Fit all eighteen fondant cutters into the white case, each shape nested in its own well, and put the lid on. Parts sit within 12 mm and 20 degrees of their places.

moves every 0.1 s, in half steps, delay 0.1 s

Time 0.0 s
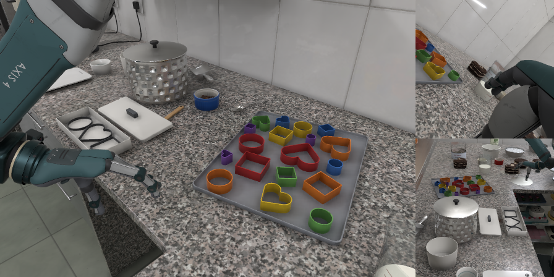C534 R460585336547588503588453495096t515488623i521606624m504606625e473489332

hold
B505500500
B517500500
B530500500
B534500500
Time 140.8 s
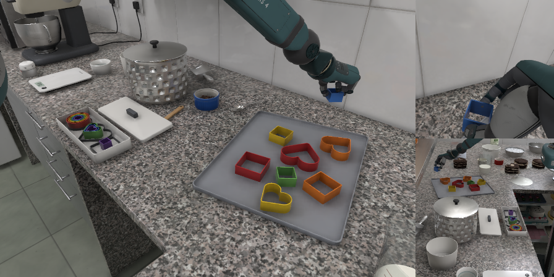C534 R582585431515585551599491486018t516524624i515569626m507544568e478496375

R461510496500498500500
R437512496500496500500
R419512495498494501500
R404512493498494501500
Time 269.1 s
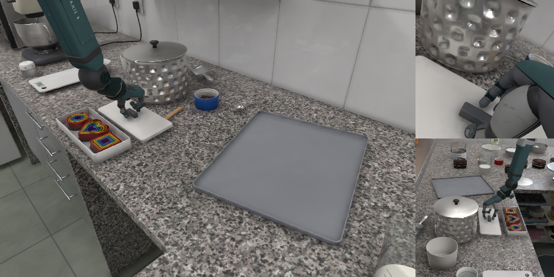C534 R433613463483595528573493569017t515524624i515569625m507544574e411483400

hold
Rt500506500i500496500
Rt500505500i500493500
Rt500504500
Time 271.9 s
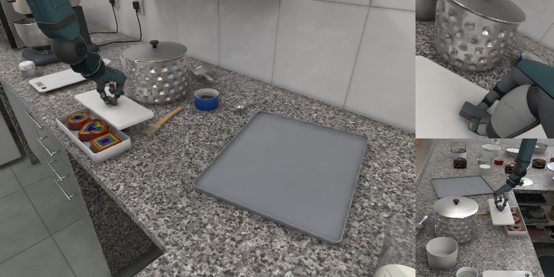C534 R421596451475595520573505568003t515533624i516559625m507545562e406462396

R481510482495500504500
R490504492
hold
hold
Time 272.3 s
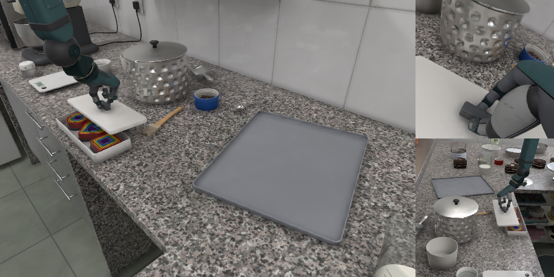C534 R417597448473595518573509567003t515533624i516559625m507545562e405461396

hold
R490500492501500502500
R480500480
R472500473503500503500
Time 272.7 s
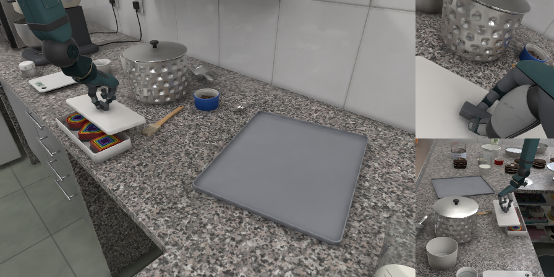C534 R416597447472594518573509567003t515533624i516559625m507545562e404461396

R470502472503502503500
R473508475502502504500
R480512480
R488516488501502502500
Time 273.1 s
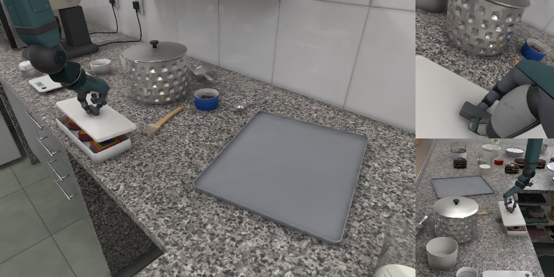C534 R410599442470593520574509567003t515533624i516559625m507545562e402460397

R492518493503502501500
R497518497
R497518499
R499518498
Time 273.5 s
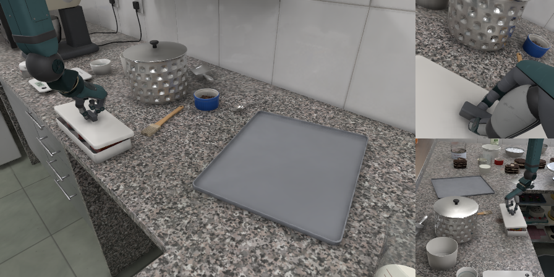C534 R409602440470593521574509566003t515533624i516559625m507545562e402464399

R500516500t503516495i503485495
R500510500
hold
R497500497
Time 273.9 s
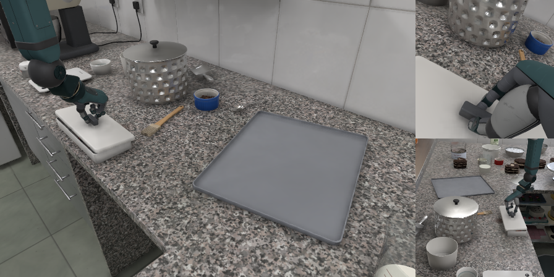C534 R409605440470593521574509566003t515534624i517559626m507545562e403467400

R493500494501500502500
R490500493
R490500493
R493502494
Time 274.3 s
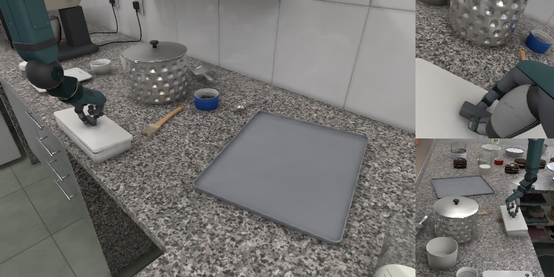C534 R407606439469593521574509566003t516534624i517559626m507545562e402467400

R497504497
R497506499
R498506501503500501500
R497506499506500499500
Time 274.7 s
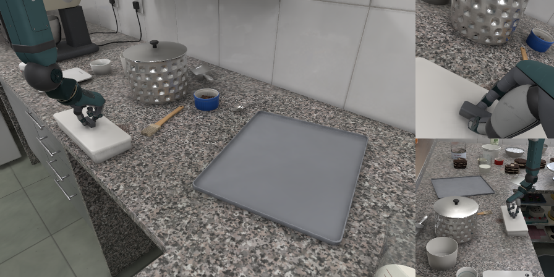C534 R407607439469593522574509566003t516534624i517559626m507545562e402468400

R497506497510500498500
R497508497512500497500
R499508498512500497500
R500506500508500499500
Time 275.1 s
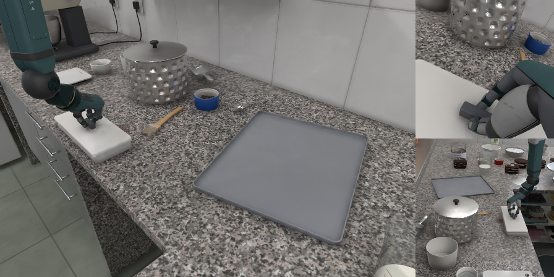C534 R406608439471591528575503567003t516534624i517559626m507545562e402472401

R500506500
R501506502500500500500
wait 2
R501500502
hold
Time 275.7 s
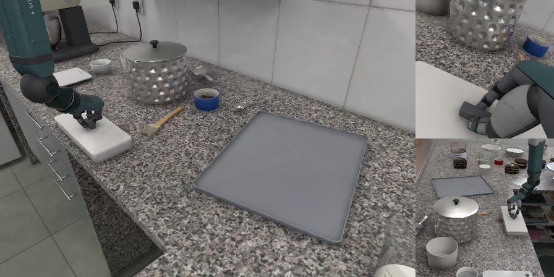C534 R407608439472591531575500567003t516533624i517559626m507545562e402473402

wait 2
Rt502515495i501486495
R500504500t501507498i500494498
R499506498t500499500i500501500
R499508498t500498500i500503500
Rt500496500i500505500
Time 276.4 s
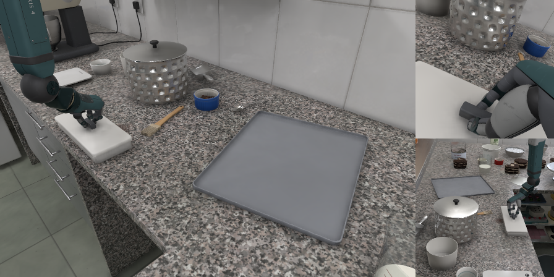C534 R407608439472591531575500567005t516532624i516560626m507545562e402473402

Rt500494500i500507500m500500502
Rt499493500i499508500m500499507
Rt498492501m500499506
Rt498490501i498509501m499500506
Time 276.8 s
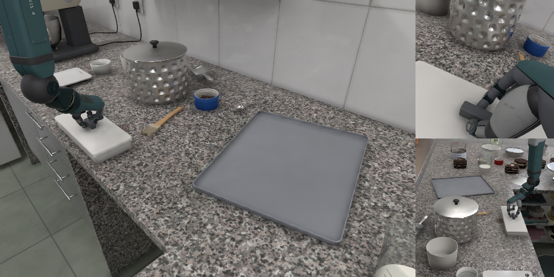C534 R407608439472591531575500567009t517529623i516563625m507544567e402474402

R499490498t498481500i498518500m499500505
R499470498t497480500i498519500m500500505
R500440500t499492500i499510500
R500414500t500502500i500498500
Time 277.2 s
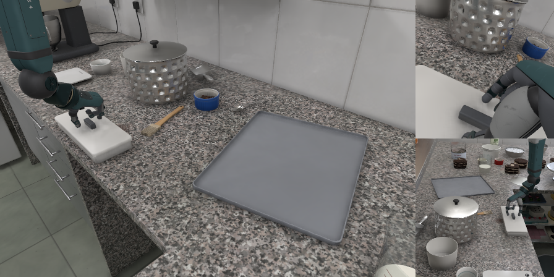C534 R407604439472591531575501567036t514511624i514582625m506544573e402471401

R500406500t501506500i501494500
R498410501
R498422501
R498434501
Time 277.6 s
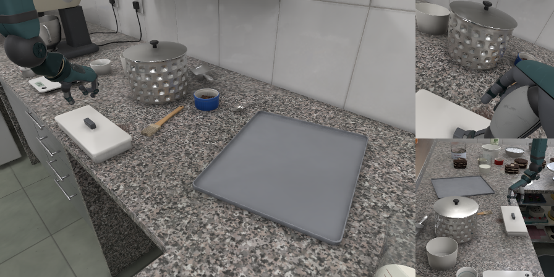C534 R407585439472591531575500566029t515516624i515577625m507544574e400453394

R500458500
hold
R498498501
hold
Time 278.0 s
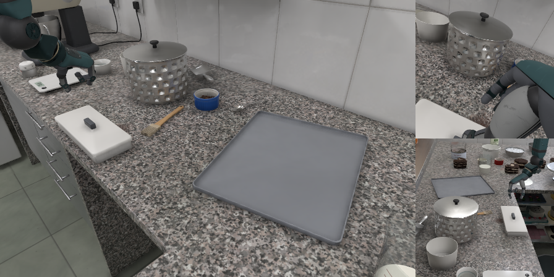C534 R407578439472591531575501566028t515517624i515577625m507544574e398444388

hold
hold
hold
hold
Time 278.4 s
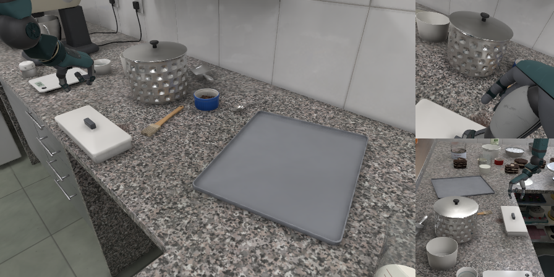C534 R406578439472591531575501567028t515517624i515577625m507544574e398444388

hold
hold
hold
hold
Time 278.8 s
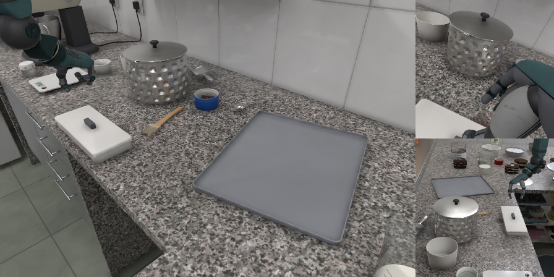C534 R406578439472591531575501567028t515517624i515577625m507544574e398444389

hold
hold
hold
hold
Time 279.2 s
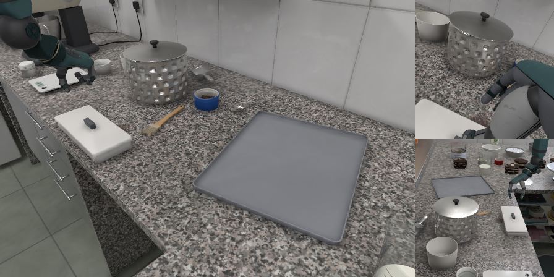C534 R406578439472591531575501567028t515517624i515577625m507544574e398444389

done
